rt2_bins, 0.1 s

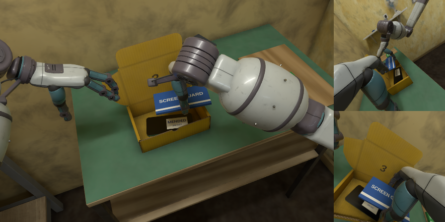R 726 54 130, -1 0 -100, 100 -6 -1, 80, tips 21 7 153, 30 107 154, 6 107 154. L 700 313 204, 2 -18 -98, -12 98 -18, 119, tips 22 14 151, 30 -129 154, 6 -130 154. Base. Camera 197 147 710, 64 -5 -77, -20 -97 -10

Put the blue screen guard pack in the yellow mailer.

0 127 139 125 128 128 127 115 128 128 128 128 128 128 128 128 128 128 128 128 128 128 128 0 128 128 128 128 128 128 128 128 128 128 128 128
